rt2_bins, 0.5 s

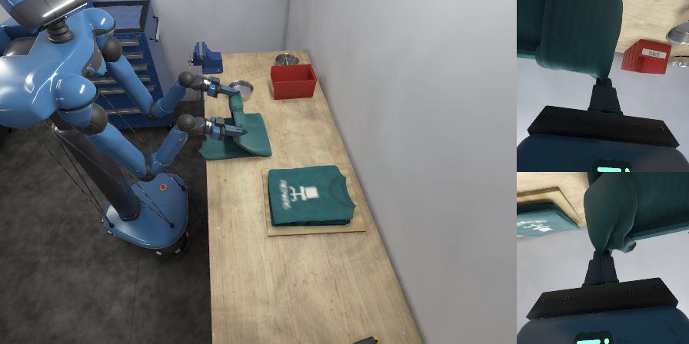R 598 -148 1064, 93 3 -37, -3 100 0, 4. L 601 120 1065, 93 -5 -36, 6 100 0, 2. Base. Camera 527 -1027 1991, 11 57 -81, 99 -15 3

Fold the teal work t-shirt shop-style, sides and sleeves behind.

0 98 128 94 129 124 133 255 99 129 94 128 124 124 245 128 128 128
